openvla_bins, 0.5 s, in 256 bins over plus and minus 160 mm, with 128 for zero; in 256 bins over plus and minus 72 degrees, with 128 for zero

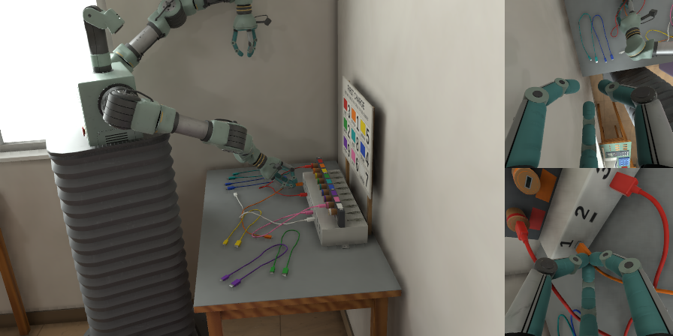R 162 58 2035, 81 53 26, -59 75 30, 3, tips 0 -8 145, 8 4 145, -9 5 145. L -21 -456 2028, 7 92 39, 37 34 -86, 30, tips 0 23 147, 20 -11 147, -20 -11 147. Camera 902, -7 -92 -39

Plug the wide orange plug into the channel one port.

138 127 128 128 128 128 12 128 128 129 129 129 130 127 128 130 128 128 128 128 128 128 55 128 128 128 128 128 128 128 128 128
